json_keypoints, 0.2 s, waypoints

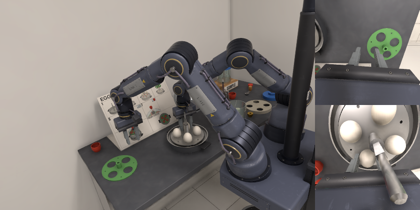R 441 96 58, 0 0 -100, 34 94 0, 42. L 462 400 142, 0 0 -100, 15 99 0, 36. Camera -281 753 688, 74 -51 -44, -62 -77 -15
{"right": {"points": [440.7, 96.1, 178.3, 430.2, 67.1, 58.3, 451.2, 125.0, 58.3]}, "left": {"points": [461.5, 400.6, 261.6, 465.9, 427.7, 141.5, 457.3, 372.5, 141.7]}}

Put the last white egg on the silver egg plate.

{"right": {"points": [441.2, 95.1, 177.6, 428.8, 61.4, 57.3, 453.9, 130.5, 57.8]}, "left": {"points": [461.7, 400.5, 261.5, 466.0, 427.8, 141.5, 457.4, 372.6, 141.6]}}
